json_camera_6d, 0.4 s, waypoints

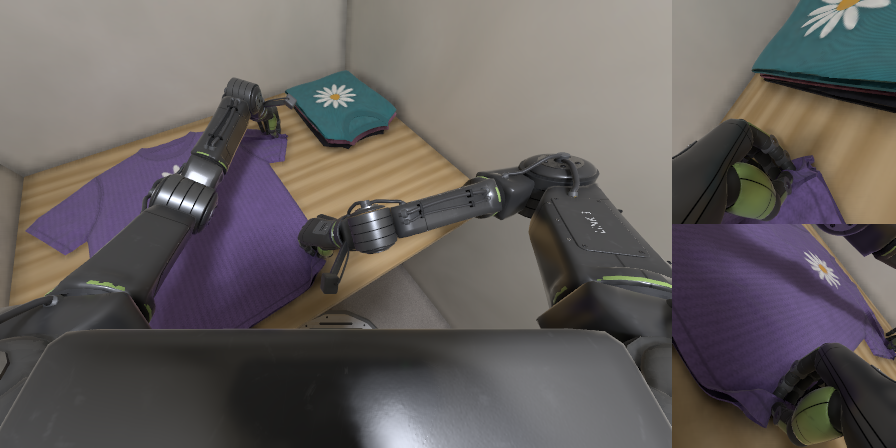R -43 70 537, 0 49 87, -87 -43 24, 1, tips 16 43 121, 21 58 124, 4 59 124, -12 58 122, -28 60 109. L -199 -292 744, 1 49 87, 3 87 -49, 0, tips 16 -50 118, 22 -60 124, 4 -59 123, -12 -60 122, -28 -62 109. Base. Head 0 60. Camera 514, 0 -50 -87
{"right": {"position": [-0.043, 0.070, 0.537], "rotation": [-0.493, 0.757, -0.429, -0.870, -0.430, 0.241], "gripper": 0.001, "thumb": [0.016, 0.043, 0.121], "index": [0.021, 0.058, 0.124], "middle": [0.004, 0.059, 0.124], "ring": [-0.012, 0.058, 0.122], "little": [-0.028, 0.060, 0.109]}, "left": {"position": [-0.199, -0.292, 0.744], "rotation": [1.000, -0.027, 0.006, 0.026, 0.869, -0.494], "gripper": 0.000, "thumb": [0.016, -0.050, 0.118], "index": [0.022, -0.060, 0.124], "middle": [0.004, -0.059, 0.123], "ring": [-0.012, -0.060, 0.122], "little": [-0.028, -0.062, 0.109]}, "base": [0.000, 0.000, 0.000], "head": [-0.001, 1.046]}

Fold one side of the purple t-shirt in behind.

{"right": {"position": [-0.045, 0.068, 0.538], "rotation": [-0.494, 0.756, -0.429, -0.870, -0.430, 0.242], "gripper": 0.000, "thumb": [0.021, 0.076, 0.100], "index": [0.020, 0.038, 0.115], "middle": [0.005, 0.049, 0.120], "ring": [-0.012, 0.056, 0.122], "little": [-0.028, 0.058, 0.109]}, "left": {"position": [-0.199, -0.291, 0.743], "rotation": [1.000, -0.027, 0.005, 0.026, 0.868, -0.495], "gripper": 0.000, "thumb": [0.020, -0.075, 0.102], "index": [0.020, -0.039, 0.115], "middle": [0.004, -0.049, 0.120], "ring": [-0.012, -0.056, 0.122], "little": [-0.028, -0.058, 0.109]}, "base": [0.000, 0.000, 0.000], "head": [-0.003, 1.045]}
